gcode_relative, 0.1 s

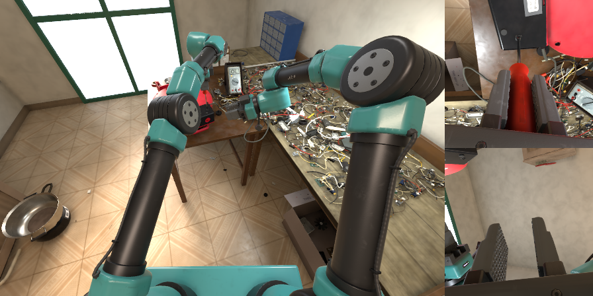R 642 -36 280, 8 92 -38, -100 9 0, 29. L 848 77 282, 12 -3 -99, 98 18 12, 21. Camera 48 -1 739, 66 -1 -75, -1 -100 0

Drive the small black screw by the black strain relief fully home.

T2 G91 G1 X-1.0 Y0.4 Z-0.1 A-1.5 B0.3 C10.9 S0.2
